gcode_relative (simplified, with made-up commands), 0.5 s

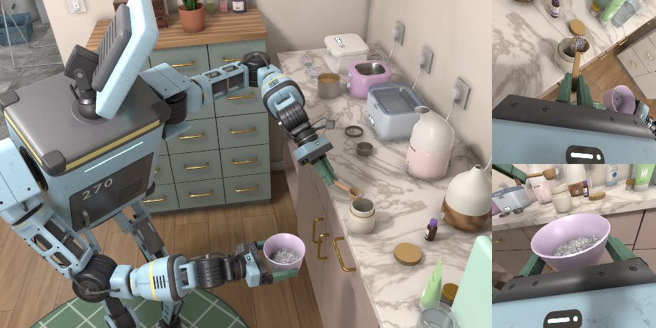R 554 220 858, 43 89 -14, 90 -43 1, 100. L 531 437 980, 74 -7 -67, 7 -98 18, 11. Camera 1103 -377 1792, -60 53 -60, 69 72 -6

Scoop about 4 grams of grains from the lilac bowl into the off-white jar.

T1 G91 G1 X0.0 Y0.0 Z0.0 A0.0 B0.0 C0.0 S94.3
T2 G91 G1 X10.7 Y3.2 Z8.9 A-16.6 B6.5 C-0.5 S8.0
